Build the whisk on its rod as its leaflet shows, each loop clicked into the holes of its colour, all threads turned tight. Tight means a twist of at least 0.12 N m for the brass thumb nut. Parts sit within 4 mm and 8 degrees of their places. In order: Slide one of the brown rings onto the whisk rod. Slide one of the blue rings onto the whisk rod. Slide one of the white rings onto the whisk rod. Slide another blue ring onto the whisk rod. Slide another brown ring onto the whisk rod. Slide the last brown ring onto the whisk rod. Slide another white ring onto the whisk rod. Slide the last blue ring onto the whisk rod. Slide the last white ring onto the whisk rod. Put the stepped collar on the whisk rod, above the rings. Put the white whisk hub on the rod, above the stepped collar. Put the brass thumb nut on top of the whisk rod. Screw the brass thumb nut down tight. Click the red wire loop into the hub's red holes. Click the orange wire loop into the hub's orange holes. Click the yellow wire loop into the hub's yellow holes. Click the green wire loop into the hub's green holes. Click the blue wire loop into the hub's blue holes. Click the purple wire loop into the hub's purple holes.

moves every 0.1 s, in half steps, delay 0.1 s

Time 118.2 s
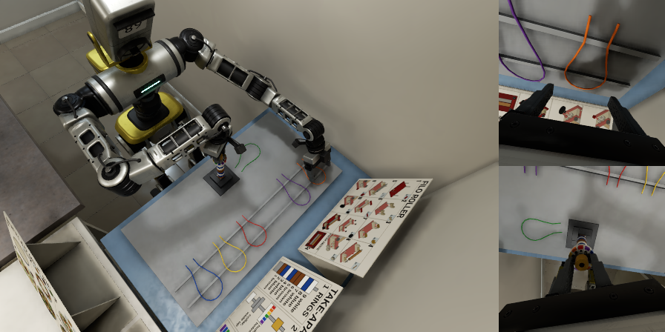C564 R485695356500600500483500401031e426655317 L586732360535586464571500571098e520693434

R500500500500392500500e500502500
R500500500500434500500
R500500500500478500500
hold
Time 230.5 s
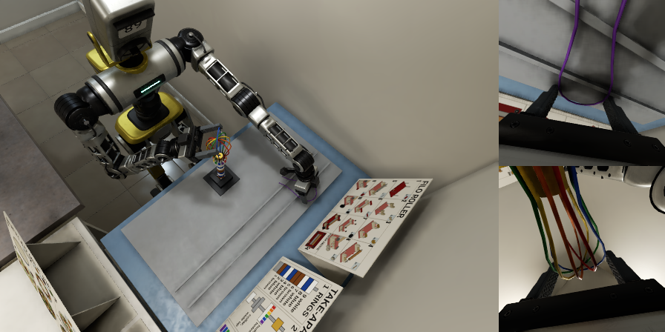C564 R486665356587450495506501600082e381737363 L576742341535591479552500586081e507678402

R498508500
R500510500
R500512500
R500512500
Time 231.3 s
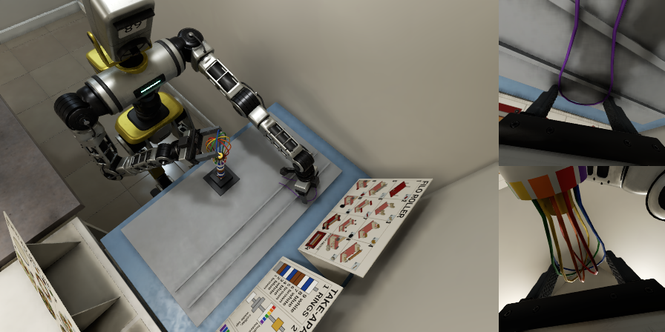C564 R485668356586448496505501600082e378737362 L576742341535591479552500586081e507678402

R504522499
R504526499
R504528499
hold
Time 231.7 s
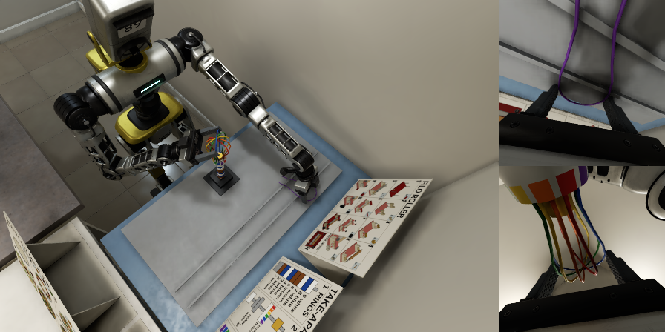C564 R485668356584446496505502600082e378736362 L576742341535591479552500586081e507678402

hold
R507510497
R507498497
R502494498
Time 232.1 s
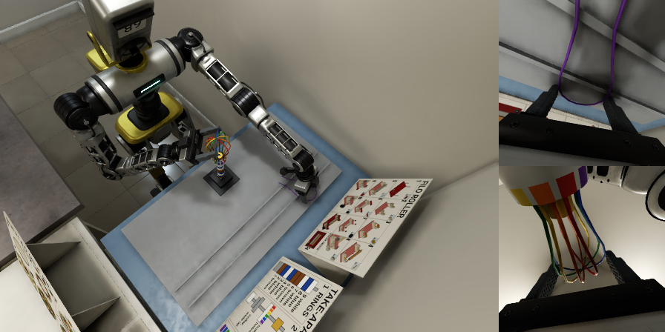C564 R486668356585448496505501600082e379737362 L576742341535591479552500586081e507678402

R498494500
hold
hold
hold
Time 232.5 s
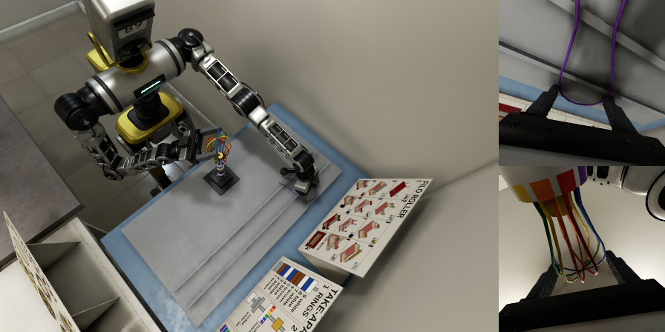C564 R486668356586449496505501600082e379737362 L576742341535591479552500586081e507678402

hold
R500500500
R500504500500500500518
hold
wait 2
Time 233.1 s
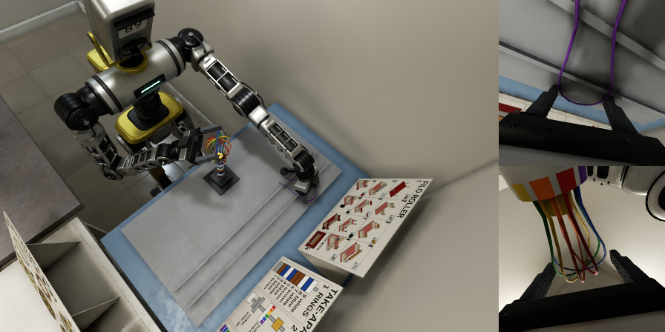C564 R486668356586449496505501600100e379737362 L576742341535591479552500586081e507678402

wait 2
R484514497500498500500 L500482500e502536519
R469526494500496500500 L495464503e506556530
R467526493502494502500 L491452506496504499500e507556536
R471518494505490507500 L485442503491510496500e506554540
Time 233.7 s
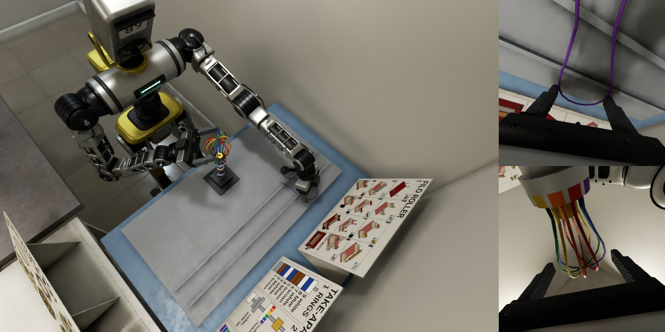C564 R481672355586450498503501600100e370736358 L575737341535591478552500585081e508688408

R474512495504488509500 L481438504489512494500e505550536
R490494498507482516500 L477434502487518493500e505540538
R524450505513470527500 L469426500480528490500
R549418510515464540500e614460394 L461420501472536484500
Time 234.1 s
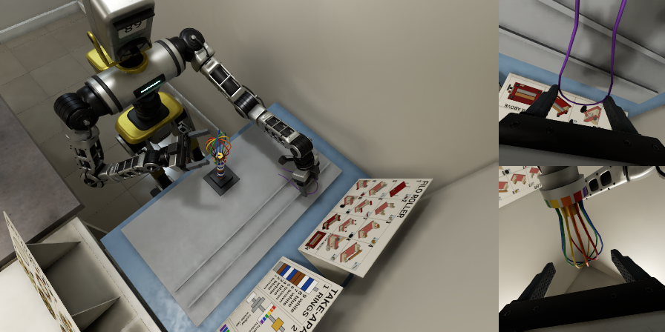C564 R478672354591459507491495599100e370731344 L571722342536586465562505578081e509698417

R549414508511466547500e643444406 L457418500469538484500
R528428501507474550500e632428420 L455418499469540484500
R501456486496490550500e587418421 L453418499469540484500
R479486471485504548500e540414422 L453416499469538484500
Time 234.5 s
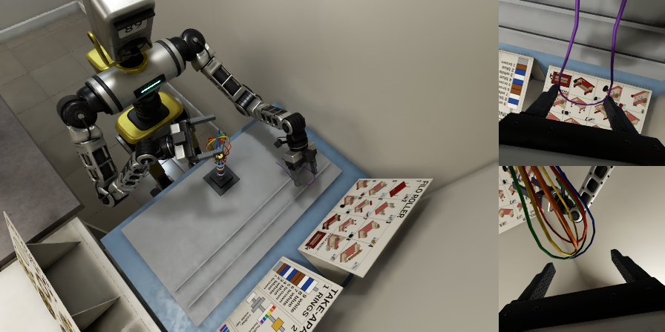C564 R486654355596491525473481595100e396716324 L561704342532571437583511555081e509707426

R466506465479510545500 L453416499468538486500
R454526466477508544500 L451416501468540488500
R438550474474502550500 L451418503467540490500
R424570483473494554500 L448420504467540492500
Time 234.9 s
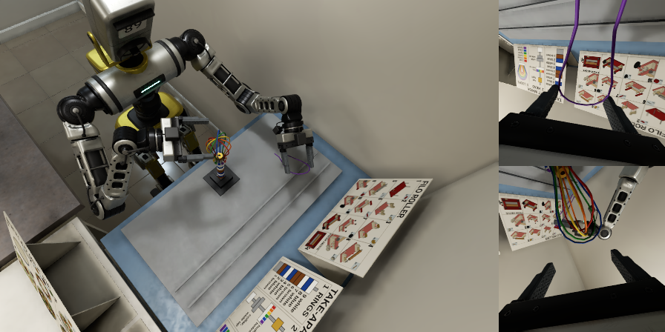C564 R477658348594529519484489598100e393700311 L550686343516550415596512525081e509708430

R418584494476484552500 L446422506467540493500
R422584503478480549500 L446422506466540495500
R438568504484484538500 L446424508468540498500
R460544505491490525500 L447426510467542500500e495490473
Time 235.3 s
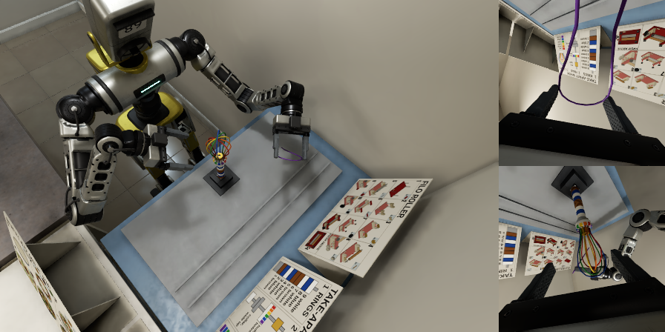C564 R460675347574564519476499597100e383694306 L538668344490526404599509492081e509708429

R483522503496494511500 L445428510469542504500
L445432512470542506500
L446434514470542506500
L446434514470540508500
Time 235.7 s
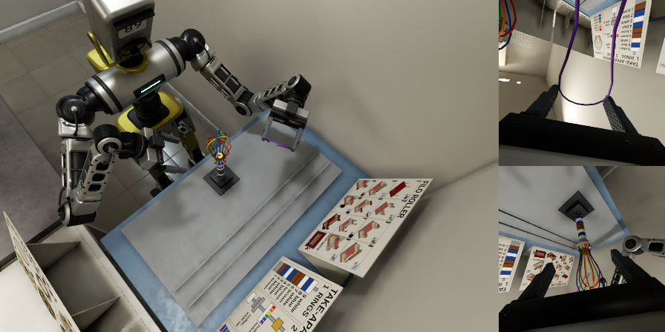C564 R456679347568570520472500596100e382694306 L526652347459502409591506459081e508704422

R500500500 L446436514471542511500
L448438516473542513500
L449440519473542513500
L447440520471542511500
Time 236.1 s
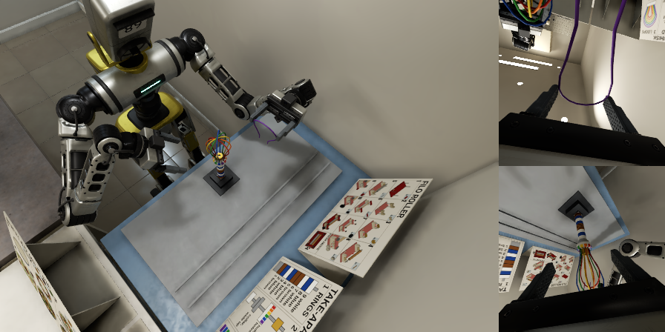C564 R457679347568570520472500596100e382694306 L514638351433480429573501432081e506700413

L443440519471540511500
L438448516476536510500
L437464512482528509500
L435480508489518506500
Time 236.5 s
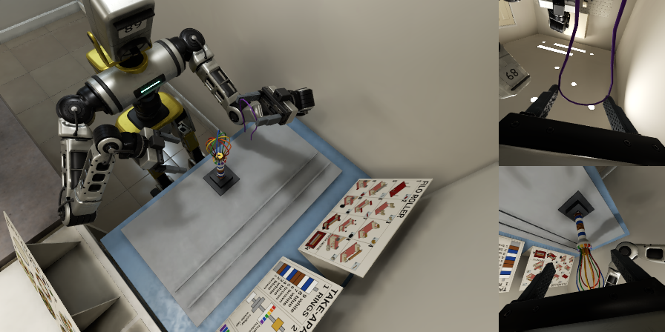C564 R457679347568570520472500596100e382694306 L501626355418462456550490414081e500697404

L436494502
L439500500498502500500
L447504500
L462504499
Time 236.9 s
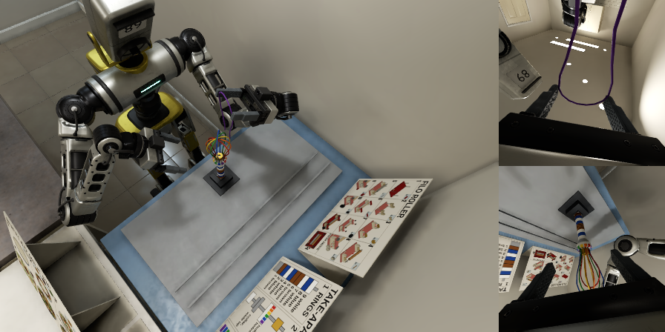C564 R456679347568570520472500596100e382694306 L487624356417459462546488412081e492702402

L482502499
hold
hold
L502516502502504502500
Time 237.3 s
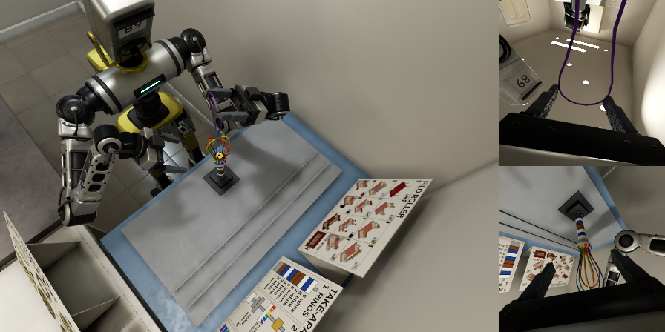C564 R457679347568570520472500596100e382694306 L484625355417459462546488412081e491703401

L502536502501504504500e493526515
L502556502e494540529
L500570502500502500500e488542532
L500578500
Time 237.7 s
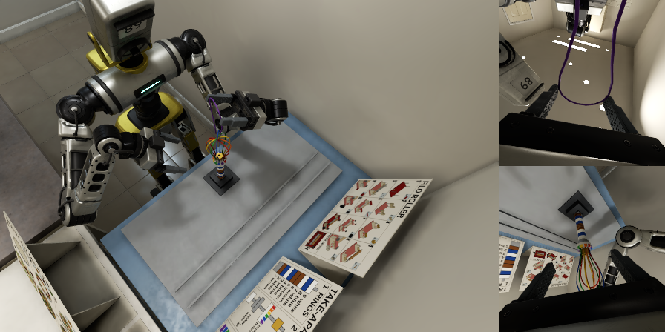C564 R457679347568570520472500596100e382694306 L484634356417458464544489411081e488710406

L500582498
L500580500
L500576502
L500562500
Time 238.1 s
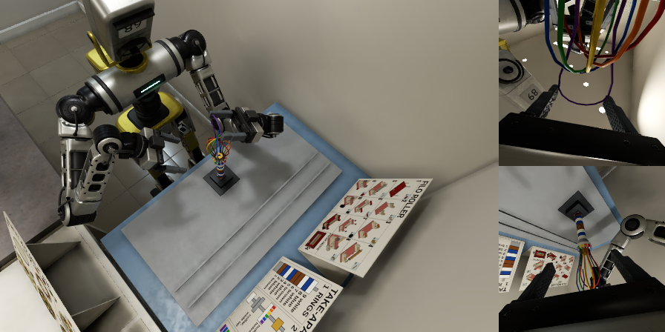C564 R457679347568570520472500596100e382694306 L484652356417458464544489411081e483718412

L500546500
L500534500
L500522500e501510515
L500512500e506506511
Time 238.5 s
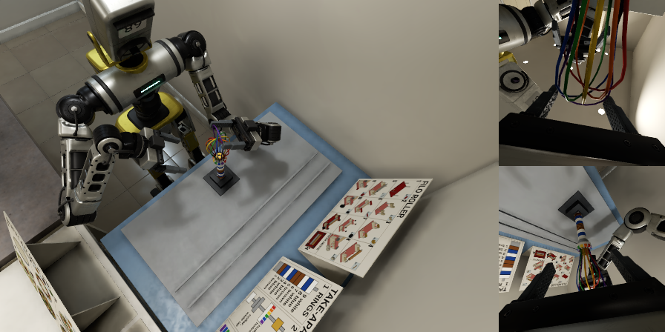C564 R457679347568570520472500596100e382694306 L484662356417458464544489411081e481721415

L500504498
hold
hold
hold
L500500502500498502500
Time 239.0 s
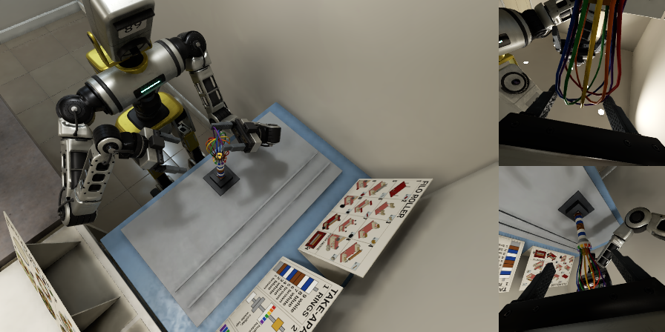C564 R457679347568570520472500596100e382694306 L484663356417458464544489411081e482721416

hold
L500504500
L500506500
L500508500
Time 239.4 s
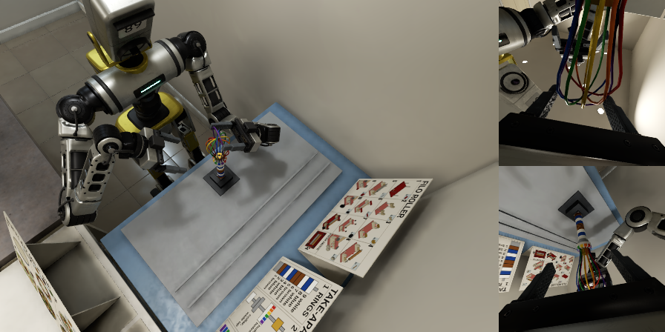C564 R457679347568570520472500596100e382694306 L484663356417457464545489411081e481722416

L500510500
L500512500
L500512500
L500512500
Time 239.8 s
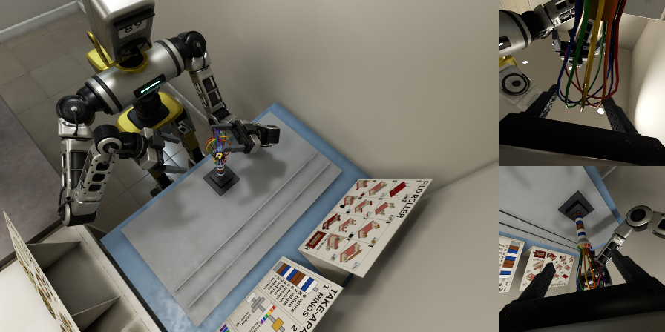C564 R457679347568570520472500596100e382694306 L484665356417457464545489411081e480723417

L500512500
L500512500
L500518498
L500522498
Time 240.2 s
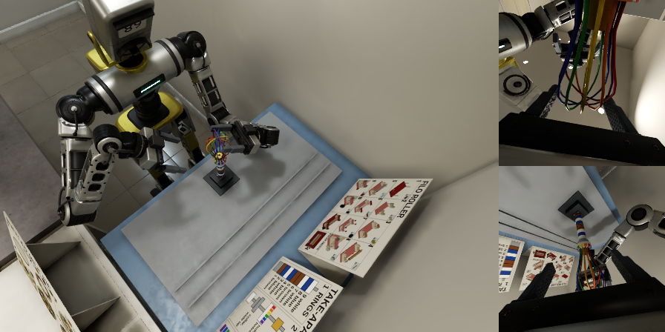C564 R456679347568570520472500596100e382694306 L484666356418456464545488411081e480723417

L500526498
L502500498502500500500
L503500496504500499500
hold
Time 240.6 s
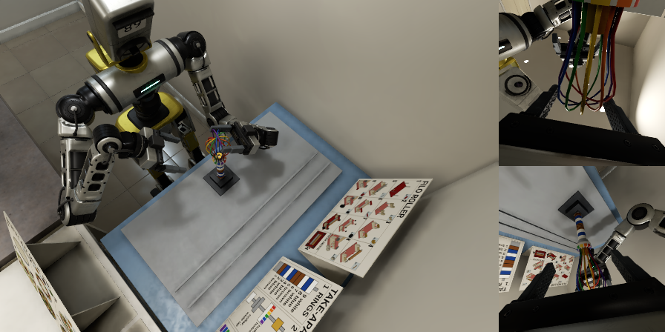C564 R456679347568570520472500596100e382694306 L484667356418455464545488412080e479723417

hold
hold
hold
L500496500504500499500
L500494500
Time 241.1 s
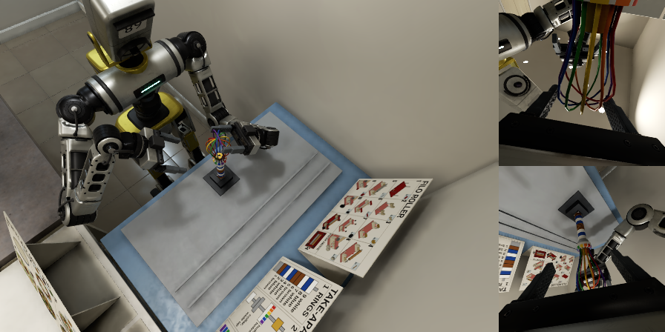C564 R457679347568570520472500596100e382694306 L484667356418456464545488412080e480723417

hold
hold
L500496502
hold
